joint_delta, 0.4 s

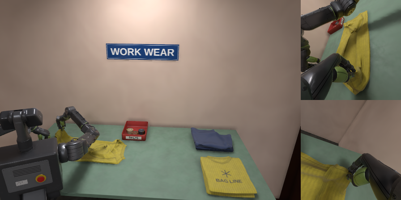R joints 70 26 -47 68 67 -72 -10, 652 -141 99, 5 6 -100, 77 63 8, 0, tips 14 36 124, 21 50 125, 6 48 125, -13 47 122, -28 49 109. L joints 90 23 -84 92 99 -64 -20, 465 -26 100, 3 8 -100, -7 99 8, 0, tips 14 -43 124, 23 -53 126, 4 -52 126, -13 -47 122, -27 -49 109. Torso joints 332. Base. Camera -1072 -235 994, 86 -34 -37, -37 -93 0

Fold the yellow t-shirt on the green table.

R502564541568542461507500t504531486i498482492m499491495r500500500l500500500 L552436515493505459557500t505469484i496518492m501510495r500500500l500500500 B500500500
